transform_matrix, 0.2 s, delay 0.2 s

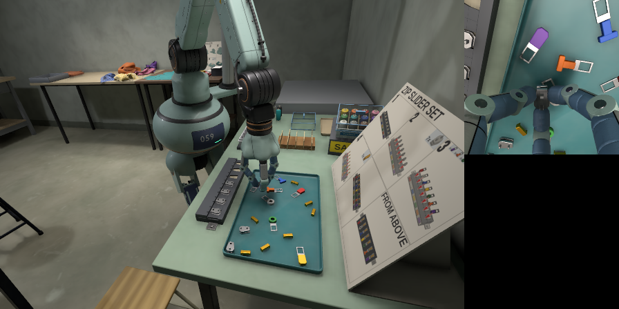R 468 -68 54, 1 0 -100, 86 50 1, 14, tips 0 -15 147, 13 8 147, -14 8 146. Base. Camera 878 -403 433, -75 46 -48, 56 82 -8
matrix: -0.502 0.865 0.006 0.468 0.865 0.502 0.000 -0.068 -0.003 0.006 -1.000 0.054; gripper: 0.014; thumb: 0.000 -0.015 0.147; index: 0.013 0.008 0.147; middle: -0.014 0.008 0.146
base: 0.000 0.000 0.000

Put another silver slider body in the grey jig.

matrix: -0.972 0.236 -0.006 0.391 0.236 0.972 0.003 -0.074 0.006 0.002 -1.000 0.052; gripper: 0.000; thumb: 0.000 -0.011 0.145; index: 0.008 0.004 0.144; middle: -0.009 0.005 0.144
